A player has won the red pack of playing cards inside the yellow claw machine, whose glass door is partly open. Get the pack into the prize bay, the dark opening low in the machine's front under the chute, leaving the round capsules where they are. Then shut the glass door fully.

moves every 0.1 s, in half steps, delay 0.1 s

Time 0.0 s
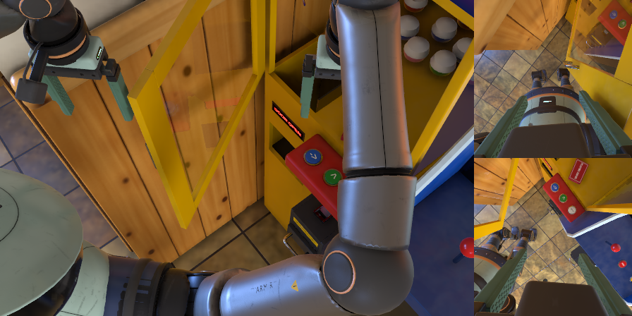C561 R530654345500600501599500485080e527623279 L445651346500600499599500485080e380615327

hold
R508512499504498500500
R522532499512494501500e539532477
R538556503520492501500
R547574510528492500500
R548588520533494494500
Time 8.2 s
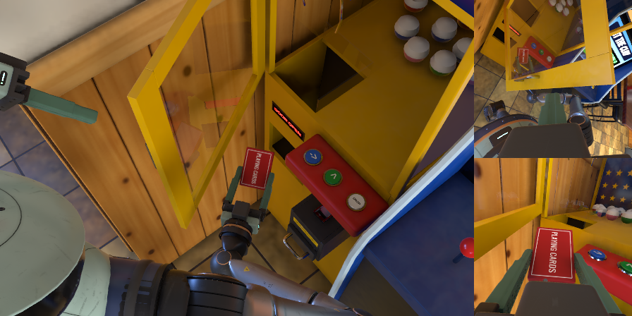C561 R501757375527513595596497473063e542730280 L443651343572569505567431473000e332632333

R500540500e498542500 L500542500e500540500
R500546500e498544500 L500548500e498544500
R500554500e496548500 L500554500e498546502
R500552500e496546501 L500552500e498546502
R500544500e498544502 L500544500e500542502
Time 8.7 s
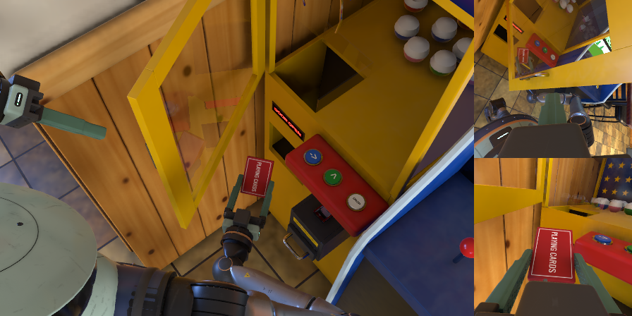C561 R501770375527513595596497473063e542744280 L444664343572569505567431473000e331645334

R500538500e500540500 L500538500e500540500
R500540500e500542500 L500540500e500542500
R500540500e500542500 L500542500e500542500
R500542500e500544502 L500544500e500542500
R500544500e498544502 L500544500e498544500
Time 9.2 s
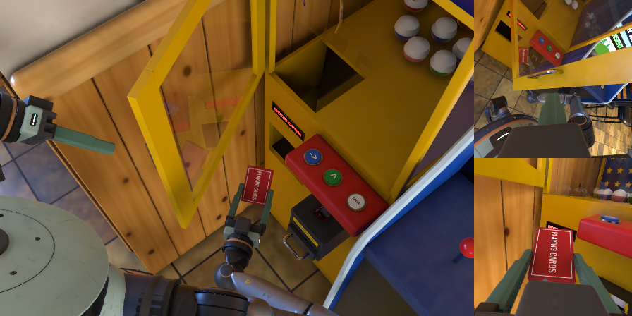C561 R501780375527513595596497473063e542753280 L444674343572569505567431473000e331654334

R500542500e500542500 L500540500e500542500
R500538500e500542500 L500538500e500542500
R500540500e500542500 L500542500e500542500
R500540500e500542500 L500542500e500542500
R500544500e498544500 L498544500e498544500
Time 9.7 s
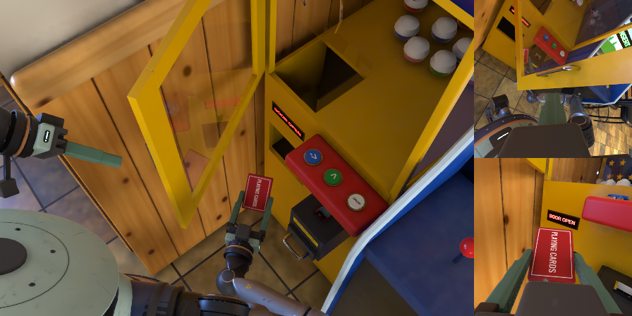C561 R501792376527513595596497473063e542764280 L444686343572569505567431473000e332665334

R500542500e500542500 L498540500e500542500
R500542500e500542502 L500542500e500540500
R500540500e500542502 L500542500e500542500
R500542500e500544500 L500542500e500542500
R500540500e500542500 L500540500e500542500
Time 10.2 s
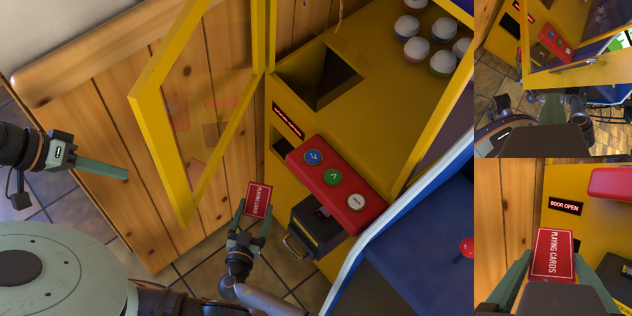C561 R501803376527513595596498473063e542776280 L443697343572569505567431473000e331677334

R500542500e500542500 L500542500e500542500
R500542500e500544500 L500544500e500542500
R500544500e500544500 L500544500e500544500
R500544500e500544500 L500544500e500544500
R500542500e500544500 L500544500e500544500
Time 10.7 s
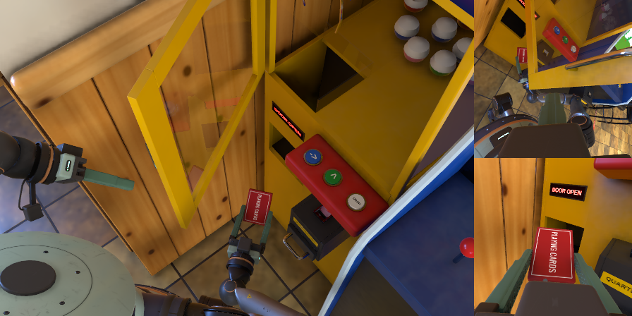C561 R501815376527513595596497473063e542788280 L443709343572569505567431473000e331689334

R500540500e500542500 L500542500e500542500
R500542498e500544500 L500542500e500542500
R500542500e500542500 L500542500e500542500
R500540500e500542502 L500540500e500542500
R500534500e502540502 L500536500e502542500
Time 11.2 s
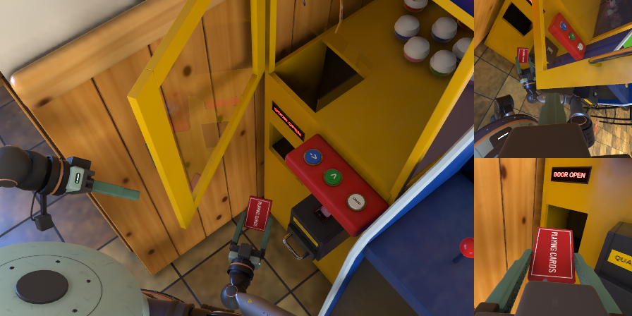C561 R501826375527513595596497473063e542799280 L444720343572569505567431473000e331700334

R500526500e502534502 L500526500e502534498
R500518500e500524500 L500518498e502522498
R500510500e500512500 L500510498e500510500
hold
hold
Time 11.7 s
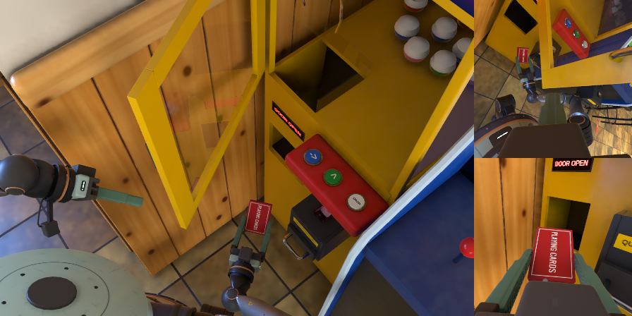C561 R501833375527513595596498473063e542807280 L444727343572569505567431473000e332708333

hold
R501508522498506502500
R506514549496514503500
R511520572491522507500
R518524585489528509500
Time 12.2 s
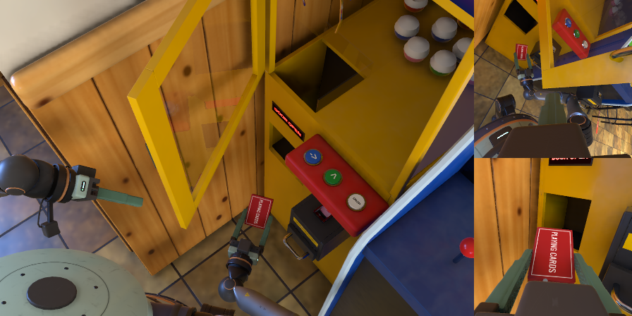C561 R502835382534516593594498466063e539811283 L444727343572569505567431473000e332708333

R523526592485530510500e442540579
R529526588482528514500e447524582
R536522585482528516500e452512579
R540522582482528516500e452504579
R547520578480528516500e456494579
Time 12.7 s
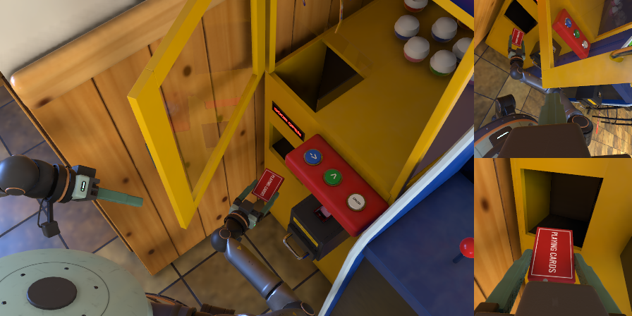C561 R509841406554534577581502442063e524820303 L444727343572569505567431473000e332708333

R553520579480526516500e458484579
R559518578482524516500e462472578
R565516577484522516500
R568516571484518514500
R572518570487514510500
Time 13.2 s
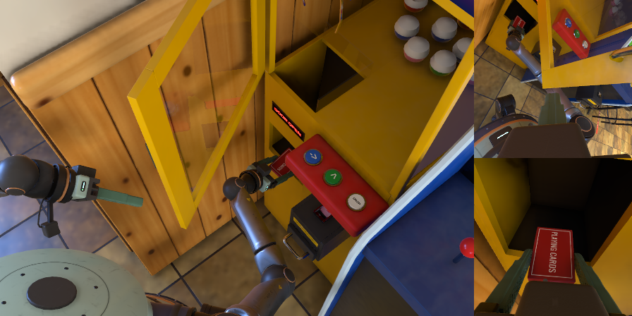C561 R525846428563554555565501424063e512814325 L444727343572569505567431473000e332708333

R563522556491510507500
R555526543495506505500
R539528527
R524528517500500500500
R513524508500500500500
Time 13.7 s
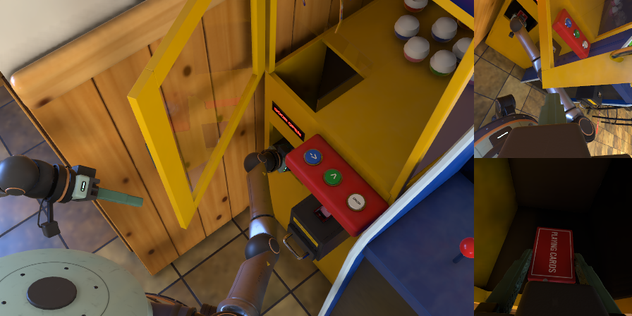C561 R539853440563562547560500420063e503801341 L444727343572569505567431473000e332708333

R506518503
R502510500
hold
hold
R500498500500500500517
R500496500
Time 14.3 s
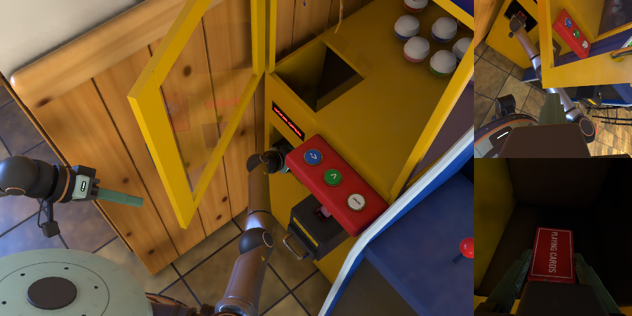C561 R540857441563562547560500420063e499798344 L444727343572569505567431473000e332708333

hold
hold
hold
R502500500
hold
hold
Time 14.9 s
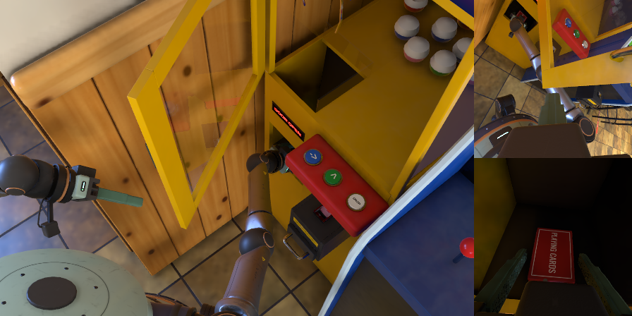C561 R540856441563562547560500420080e500798344 L444727343572569505567431473000e332708333

hold
R493482495 L512496518500500496500
R481466488 L524494533503498494500
R465466475 L534492536503498492500
R448474467500500500460 L536490531503498488500
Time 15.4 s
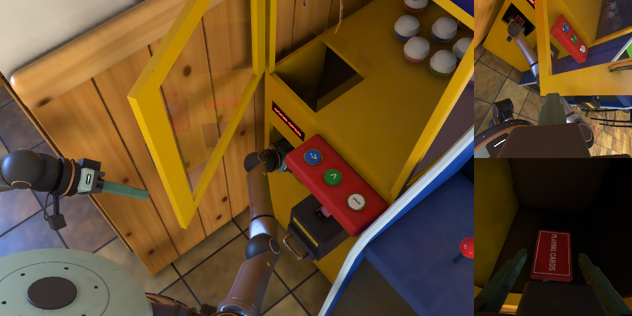C561 R537851439563562547560500420080e503801341 L447726348574567507566430473000e334708335

R439492460500502500460 L540494519504498486500
R435510458500502498460e500532472 L544496502504498486500
R435524458500500498460 L548498488501500490500
R442528461500500500460 L549498480501500492500e529478492
R453520470500500502460 L555498477501500492500e538476489
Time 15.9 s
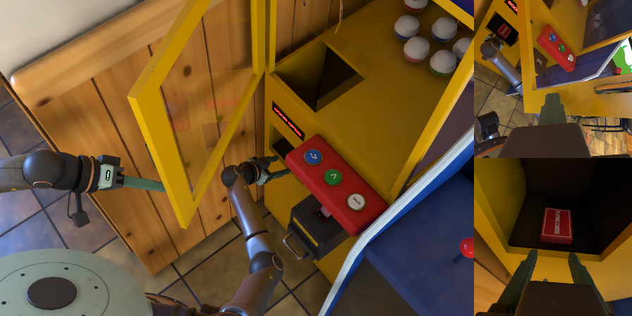C561 R520852428563561547560500420043e505811332 L459725349581558508558424472000e339706338

R472506480500500500461 L560498473501502492500e543476493
R489500491 L570500474501502492500e553478497
R496498498 L578500474499502492500e563476494
L588498475499502490500
R500500500 L592498477501502488500
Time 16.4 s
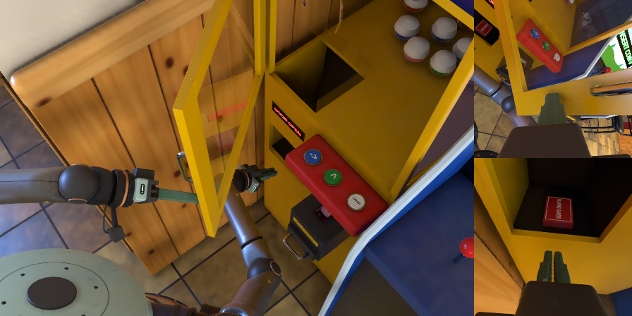C561 R515854424563561547560500420000e504814329 L478725342585553508552420471000e353700336

L593498481501502488500
L594498488499502490500
L597498494499504490500
L595498496500504488500
L585498499501502490500e575510493
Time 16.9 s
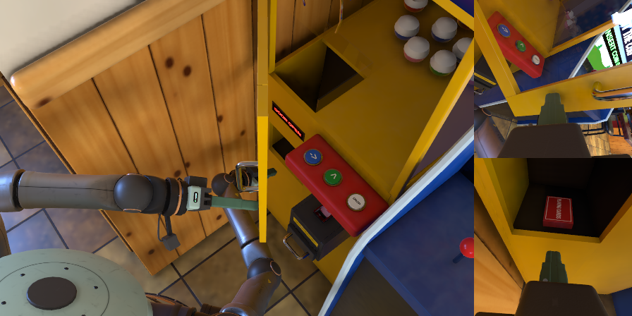C561 R515854424563561547560500420000e504814329 L504724339590544505544415470000e375698335

L576500502501500492500
L562498506501500492500
L552500506499502492500
L542498505
L535498506500500496500
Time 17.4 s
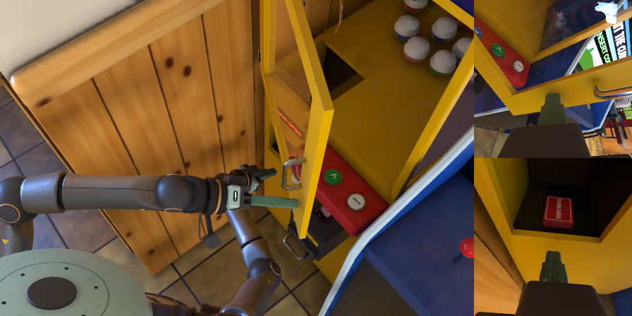C561 R515854424563561547560500420000e504814329 L521724339593538504537412470000e393702336

L526498505500500496500
L520500504
L518500502500500498500
L516500502500500498500
L510500501
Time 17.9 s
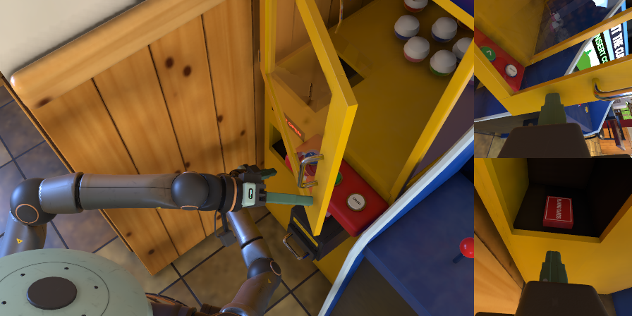C561 R515854424563561547560500420000e504814329 L528724340593536504535411470000e400706336

hold
hold
hold
R501476494502502500500 L478494495
R500450486504502499500 L453488490502500502500
R499422480504500497500 L429482487501500506500
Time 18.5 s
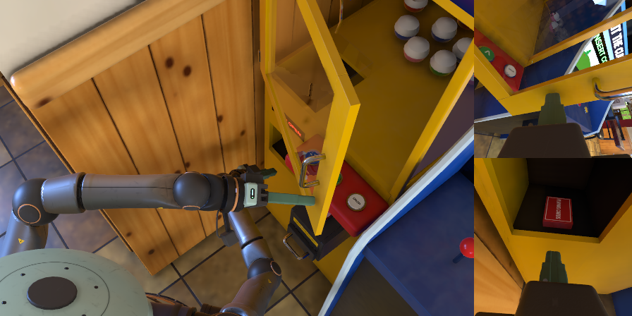C561 R515850423563561548560501420000e506815328 L526724340593535504535411469000e396704336

R499408478504500497500 L415482487499498510540
R495396479505500495500 L405478490499498510540e415470489
R493392479503500492500e519480512 L402478494501498510540
R493392479505500493500e516474518 L401478500500498512540
R491392479505502495500 L403478502500498512540
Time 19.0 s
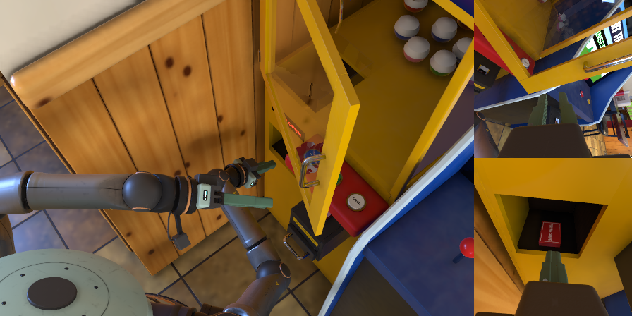C561 R514827418565556550560501420000e510812329 L504718338591542506541414470022e378697334

R491396477505504495500 L404480508499498512540
R491392475507504495500 L402478514499498512540
R491394473509504495500 L407480519499498512500
R492390471509504493500e447504522 L415482520501498510500
R492394469507504493500e401526518 L437486516501498508500
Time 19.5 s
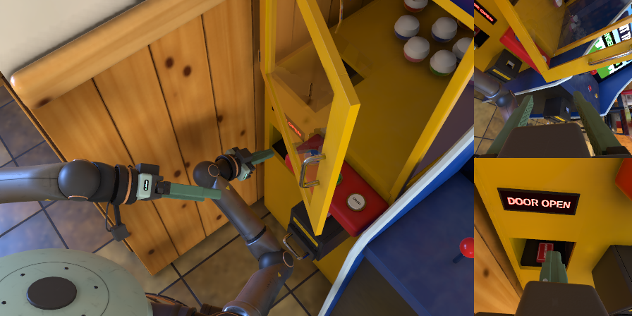C561 R511798411569550552559504419000e511805335 L478712340586551507550419471067e356698335

R494398465505506495500e395516521 L458490513
R498400466505506493500e410492525 L481494506500500504500
R499396464505504491500e422476528
R503398464505504491500e438466530
R504404466503502490500e450458530
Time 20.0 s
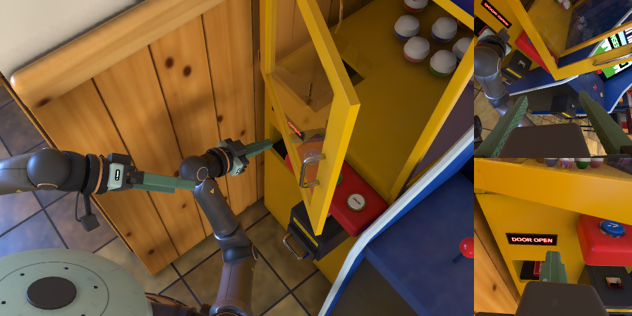C561 R510769401573543553556505418000e487806341 L468710343584554508554421471080e350700335

R507420475503502492500e457462523
R512438481503502492500e462472513
R519464492503502494500e477486505
R526482499e492496501
R532494504
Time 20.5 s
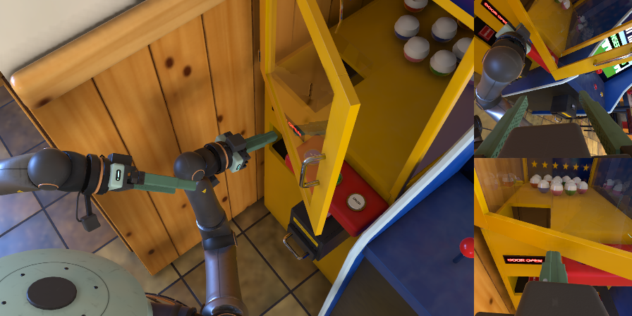C561 R513750395576537553555504417000e476797346 L468710343583554508554421471080e350700335

R533498506500500498500
R539500509
R541502511
R543500513
R540500515
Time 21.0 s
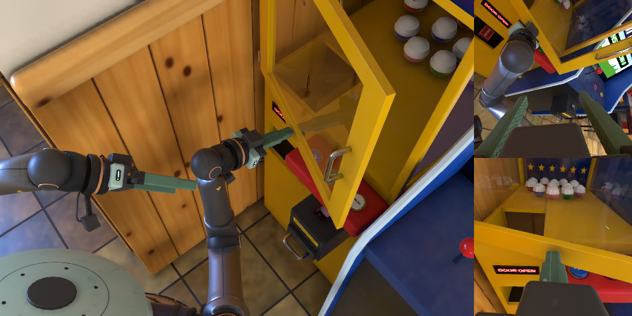C561 R522749397577536553555504417000e480797346 L468710343583554508554421471080e350700335

R538500515
R532500514
R527500513
R521500511
R517500508
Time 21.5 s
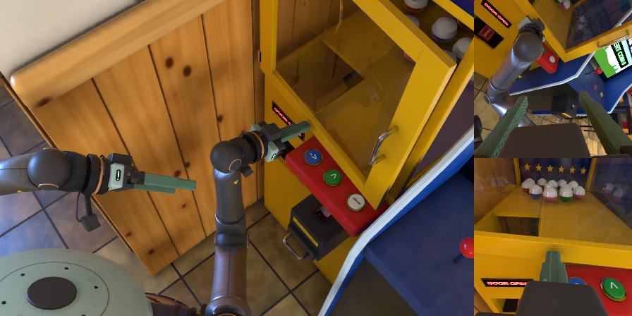C561 R532749401577536553555504417000e485796347 L468710343583554508554421471080e350700335

R513502508
R511500507
R509500505
R507500505
R505500505
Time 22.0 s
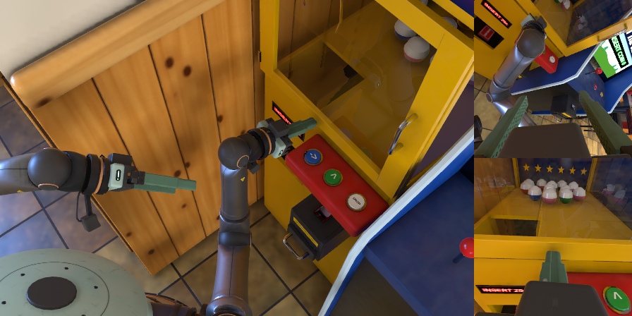C561 R536749403577536553555504417000e486796347 L468710343583554508554421471080e350700335

hold
hold
hold
R487494490
R472490478500500500540
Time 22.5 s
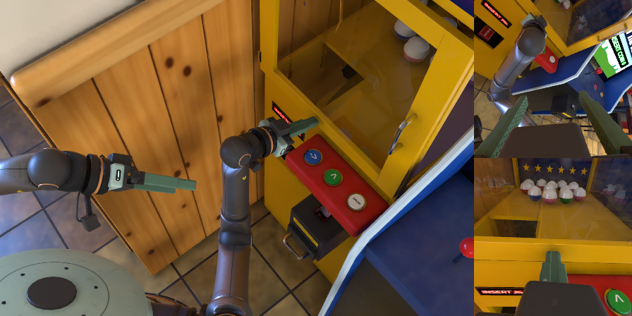C561 R536749403577536553555504417000e487795347 L468710343583554508554421471080e350700335

R463486473500500500540
R461486473500500500540
R461486473500500500540
R461486473500500500540
R467488476500500500540
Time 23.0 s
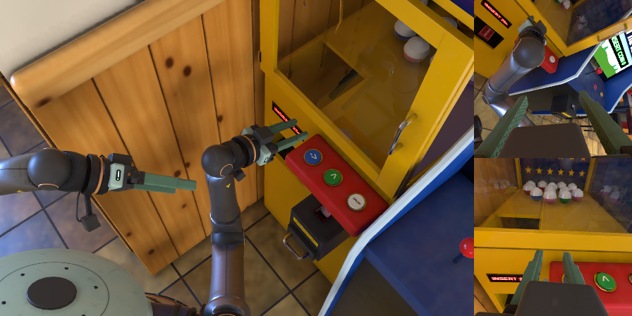C561 R526746396577536553556504417034e482795348 L468710343583554508554421471080e350700335

R474490481500502500540
R485494490500500500532
hold
hold
hold
